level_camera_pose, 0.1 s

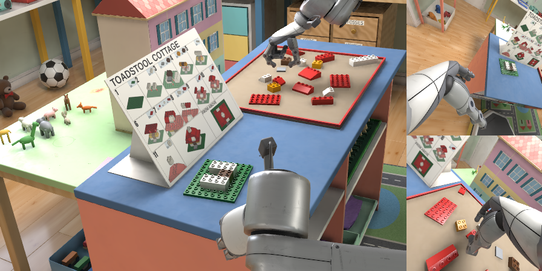R 215 632 1606, -1 100 -4, -98 0 20, 23, tips 15 23 122, 17 78 123, 7 47 80, -11 43 72. L 69 540 682, 49 57 66, 84 -50 -19, 104, tips 9 10 133, 25 -112 135, 6 -113 135, -11 -113 131. Base. Camera 716, -3 48 88, 100 7 0
R554658652499600496402500520023t500500500i500500500m500500500r500500500 L517635421549557566584450481104t500500500i500500500m500500500r500500500 B500500500

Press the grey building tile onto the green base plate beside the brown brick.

R556658668499600495402500519022t499499500i500501500r500499500
